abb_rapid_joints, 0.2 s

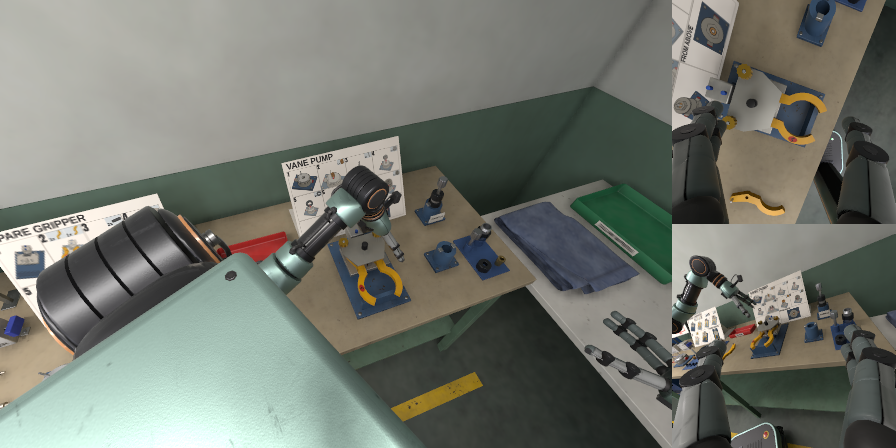R joints 32 18 50 96 -91 12, 600 -177 1147, 16 97 -16, 92 -20 -33, 126, tips 0 -75 146, 12 74 147, -12 74 147. L joints 7 17 112 20 -99 89, 505 294 1094, 32 -4 -95, -14 -99 0, 126, tips 0 75 145, 12 -74 147, -12 -74 147. Torso joints 945. Base. Head 46 51. Camera 108 54 1701, 44 45 -77, 72 -70 0
T_ROB_R: MoveAbsJ [31.9,17.8,49.9,96.0,-90.9,12.1], vmax, fine, tool0;
T_ROB_R: g_MoveTo 126.1;
T_ROB_R: Set_thumb [0.0,-74.9,145.6];
T_ROB_R: Set_index [11.5,73.6,146.7];
T_ROB_R: Set_middle [-11.5,73.6,146.7];
T_ROB_L: MoveAbsJ [6.7,17.2,112.5,19.6,-99.0,89.2], vmax, fine, tool0;
T_ROB_L: g_MoveTo 126.1;
T_ROB_L: Set_thumb [0.0,75.2,145.4];
T_ROB_L: Set_index [11.5,-74.1,146.5];
T_ROB_L: Set_middle [-11.5,-74.1,146.5];
Set_torso [945.0];
Set_base [0.0,0.0,0.0];
Set_head [45.8,50.6];

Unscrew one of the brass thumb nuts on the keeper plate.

T_ROB_R: MoveAbsJ [32.1,17.8,49.5,95.9,-91.0,12.0], vmax, fine, tool0;
T_ROB_L: MoveAbsJ [1.4,20.6,116.2,17.0,-96.5,79.6], vmax, fine, tool0;
Set_base [0.1,0.0,0.0];
